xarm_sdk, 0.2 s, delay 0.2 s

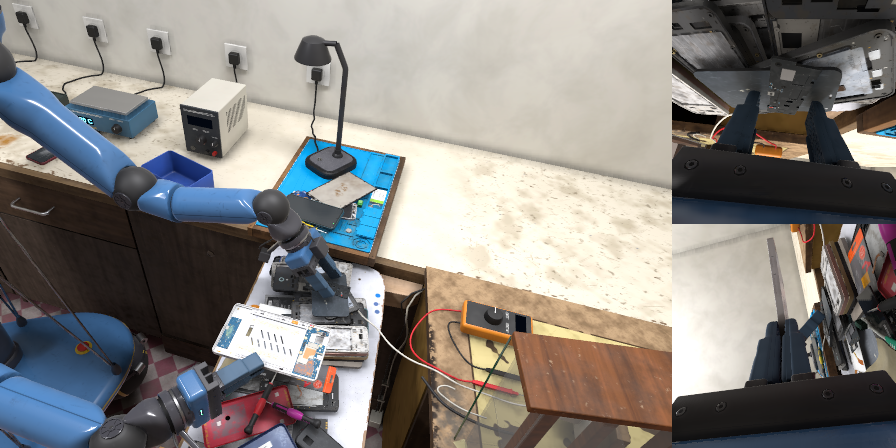R 763 -69 134, 59 80 -2, -4 0 -100, 6. L 821 214 61, 62 0 -79, 0 100 0, 48. Camera 960 -459 838, -15 74 -66, 96 27 8
right.set_servo_cartesian([763.5, -69.4, 134.0, -91.3, 1.7, -36.5])
right.set_gripper_position(54)
left.set_servo_cartesian([821.5, 213.8, 60.6, -179.9, 38.1, -180.0])
left.set_gripper_position(437)

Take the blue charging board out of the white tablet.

right.set_servo_cartesian([763.3, -69.4, 134.4, -91.2, 1.7, -36.4])
right.set_gripper_position(4)
left.set_servo_cartesian([810.0, 212.7, 89.2, -179.9, 38.1, -180.1])
